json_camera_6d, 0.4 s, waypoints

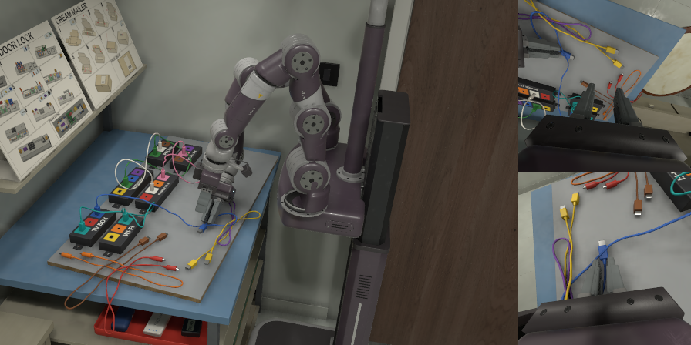R -160 147 1780, -33 92 -23, -92 -25 30, 13. L -154 85 1552, -29 81 50, -9 50 -86, 36. Base. Camera 1074, 6 -86 -51
{"right": {"position": [-0.160, 0.147, 1.780], "rotation": [-0.221, -0.309, -0.925, -0.919, -0.251, 0.303], "gripper": 0.013}, "left": {"position": [-0.154, 0.085, 1.552], "rotation": [0.952, 0.298, 0.071, -0.093, 0.501, -0.860], "gripper": 0.036}, "base": [0.000, 0.000, 0.000]}

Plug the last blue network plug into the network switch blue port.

{"right": {"position": [-0.159, 0.148, 1.781], "rotation": [-0.217, -0.315, -0.924, -0.919, -0.253, 0.302], "gripper": 0.000}, "left": {"position": [-0.154, 0.085, 1.552], "rotation": [0.952, 0.298, 0.071, -0.093, 0.501, -0.860], "gripper": 0.036}, "base": [0.000, 0.000, 0.000]}
